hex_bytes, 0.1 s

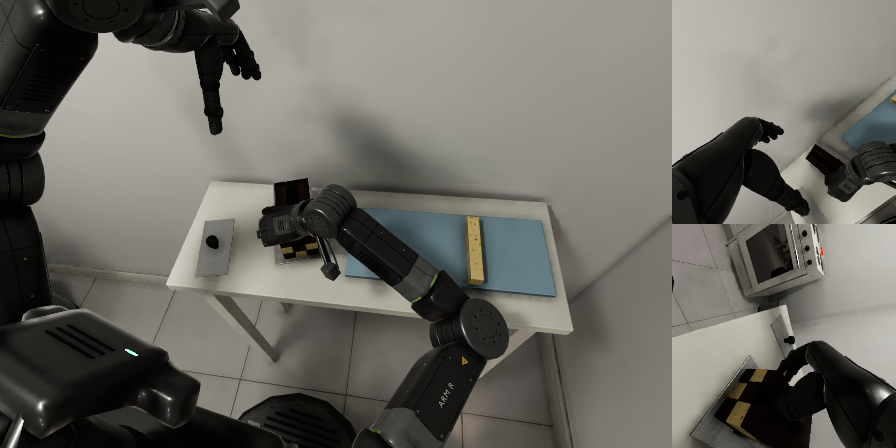R -168 662 426, -10 85 52, -98 0 -18, 24, tips 16 27 124, 23 66 125, 6 66 126, -10 43 56, -22 42 51. L -164 301 422, 0 100 0, -28 0 -96, 96, tips 15 12 123, 21 -106 124, 4 -106 125, -13 -107 122, -28 -104 102. Base. Camera 742, -7 83 56, 100 8 0

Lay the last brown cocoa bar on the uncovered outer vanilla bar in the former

8017FF7F7800800800BB37FF7EC803800811801800810802800800800800800800800800800800800800000800800800800800800800800800800800800800800800800800800
